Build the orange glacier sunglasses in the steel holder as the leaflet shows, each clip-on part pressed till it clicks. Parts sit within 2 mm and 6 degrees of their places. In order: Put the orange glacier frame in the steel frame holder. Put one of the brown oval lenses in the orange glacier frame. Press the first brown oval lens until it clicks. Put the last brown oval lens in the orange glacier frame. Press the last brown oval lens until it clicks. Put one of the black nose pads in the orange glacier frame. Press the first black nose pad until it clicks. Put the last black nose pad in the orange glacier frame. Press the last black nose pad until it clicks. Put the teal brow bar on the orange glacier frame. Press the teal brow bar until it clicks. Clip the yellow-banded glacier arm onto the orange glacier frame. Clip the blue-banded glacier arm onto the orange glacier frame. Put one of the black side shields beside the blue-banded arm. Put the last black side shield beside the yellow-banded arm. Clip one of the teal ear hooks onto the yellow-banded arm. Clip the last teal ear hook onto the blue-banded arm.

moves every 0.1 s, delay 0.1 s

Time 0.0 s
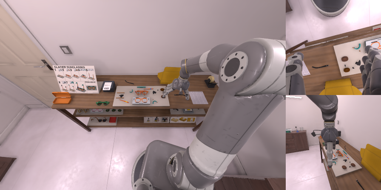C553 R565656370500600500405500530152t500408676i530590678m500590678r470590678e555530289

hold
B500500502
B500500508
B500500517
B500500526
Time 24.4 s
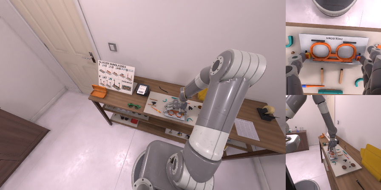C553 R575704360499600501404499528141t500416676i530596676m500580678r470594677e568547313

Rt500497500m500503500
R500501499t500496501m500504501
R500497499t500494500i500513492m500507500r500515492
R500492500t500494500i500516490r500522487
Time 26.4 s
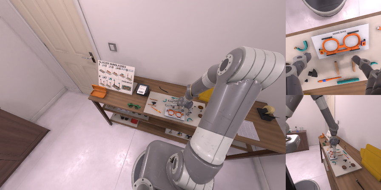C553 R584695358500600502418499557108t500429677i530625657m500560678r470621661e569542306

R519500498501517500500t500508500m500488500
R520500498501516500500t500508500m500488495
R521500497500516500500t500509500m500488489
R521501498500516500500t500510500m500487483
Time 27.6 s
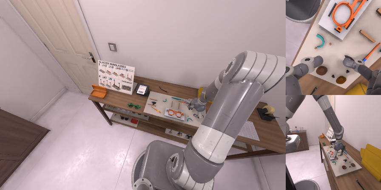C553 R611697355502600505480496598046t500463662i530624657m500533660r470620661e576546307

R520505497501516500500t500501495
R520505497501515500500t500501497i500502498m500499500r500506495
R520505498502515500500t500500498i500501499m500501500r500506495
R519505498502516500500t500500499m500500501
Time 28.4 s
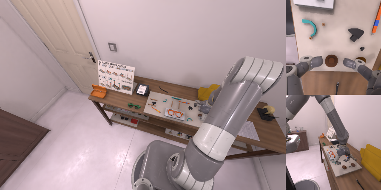C553 R628702353503600506528493596047t500463659i530624657m500534660r470622659e583552310

R511506498501511500500e503506505
R509505498501509500500e502505504
R506504500501507500500e502504503
R505503500501506500500e502503502
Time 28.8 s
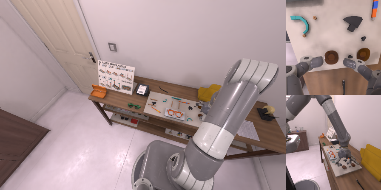C553 R633705352504600507543492590047t500464658i530624657m500534660r470622659e585555312

R504503499501504500500
R502502499500502500500
hold
hold
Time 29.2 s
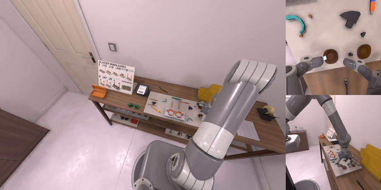C553 R634706352504600508548492588047t500464658i530624657m500534660r470622659e586556313

R500504499
R501508497500501500500
R501512497
R501513499500501500500
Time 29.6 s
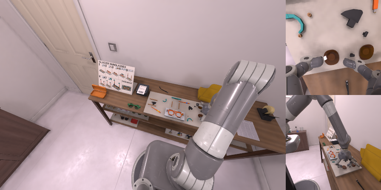C553 R635708351504600507548492587047t500464658i530624657m500534660r470622659e586557313

R500511500
R500507500
R500503500
hold
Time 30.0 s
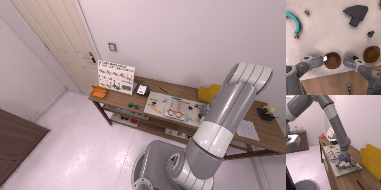C553 R635712351504600507549492587046t500464658i530624657m500534660r470622659e589560315

hold
Rt500504500m500495499r500503497
hold
Rm500495500
Rt500506500m500495500r500503497
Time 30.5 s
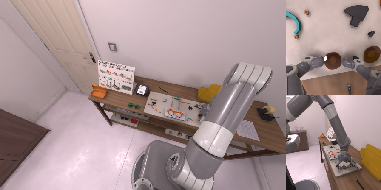C553 R635712351504600507549492587040t500466658i530624657m500530660r470622660e589560315

Rt500501500m500499500
Rt500502500i500497503m500497499r500501499
R500500501i500494505m500497498r500499501
R500498500t500503499i500493506m500496498r500497502
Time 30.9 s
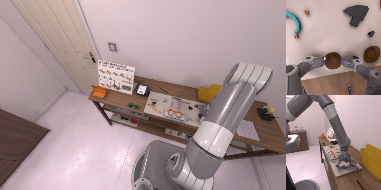C553 R635712351504600507549492587038t500468658i530623658m500529660r470620661e589560315

R500494500i500492506r500497502
R500489500i500492506m500497499r500497502
R500487500i500492505r500494504
R500488500i500493505r500493505
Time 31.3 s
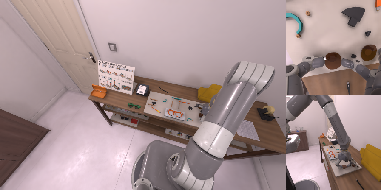C553 R635709351504600507549491587037t500468658i530614665m500529660r470617664e588558314

R500492500
R500496500r500495503
hold
hold
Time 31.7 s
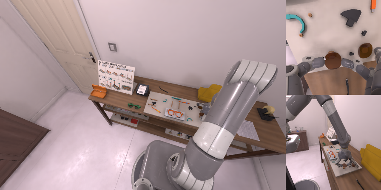C553 R635706351504600507549492587037t500468658i530608669m500529660r470609669e586556313

R490494500
R478489500
R466487502
R456490503500499500500
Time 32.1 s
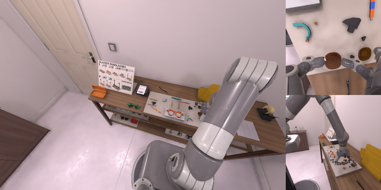C553 R628703351504600508549491587037t500468657i530608669m500529660r470608669e583553312

R449493503500498500500
R446496502
R446500503500499500500
R447504503
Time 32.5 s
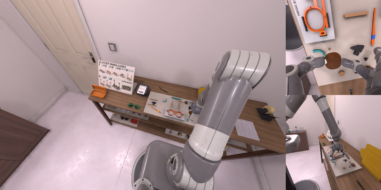C553 R606700352505600508547491588037t500468657i530608669m500529660r470608669e570546311

R453507503500499500500
R460509502
R471510501499499501500
R482509501
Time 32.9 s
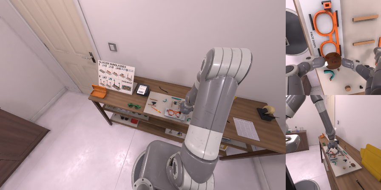C553 R586703354505600508546491588037t500468657i530608669m500529660r470608669e559545313

R492506500
hold
R500500500
hold
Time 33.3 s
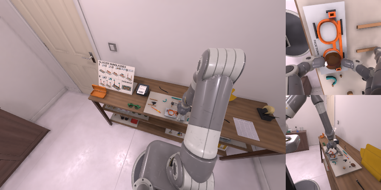C553 R583705354504600508546491588037t500468657i530608669m500529660r470608669e557547315

hold
hold
R500497499501499500500
R501496498
R501498498500499500500
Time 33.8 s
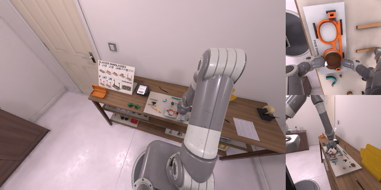C553 R583705353504600508545491589037t500468657i530608669m500529660r470608669e557546314

R500502500
R500504501
R500503500
R500502500
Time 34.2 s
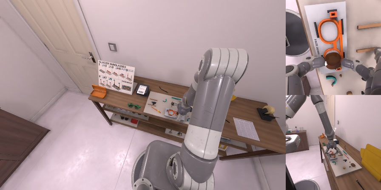C553 R583705353504600508545491589037t500468657i530608669m500529660r470608669e558546314

hold
hold
hold
Rt500502500
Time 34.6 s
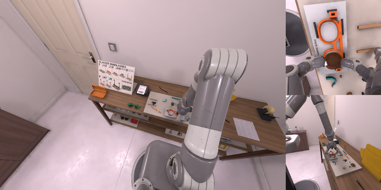C553 R583706353504600508545491589037t500468657i530608669m500529660r470608669e558547314

Rt500501500m500499500
Rt500499500m500501500
Rt500498500m500502500
R500497500t500496500m500503500
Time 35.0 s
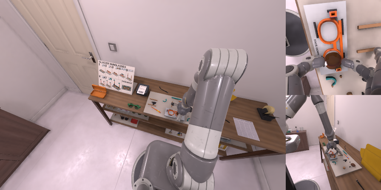C553 R583706353504600508545491589039t500468658i530608669m500530660r470608669e558547314

R500495500t500496500m500503500
R500493499t500497500i500503498r500503498
R500493500i500509493m500502500r500510494
R500496500i500512491r500512492
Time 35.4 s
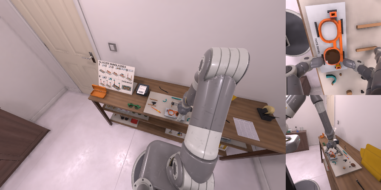C553 R583704353504600508545491589045t500464658i530609669m500533660r470609668e557545313

R500499500i500512491r500511492
Rr500506494
Ri500505496r500505496
Rr500504496
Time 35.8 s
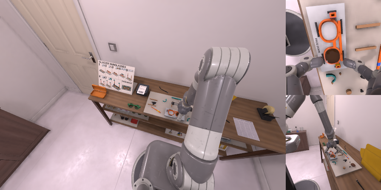C553 R583703353504600508545491589047t500464658i530622659m500534660r470620661e557545312

R498504496r500503497
R496508492i500501499r500505496
R494507489499500500500
R493503487
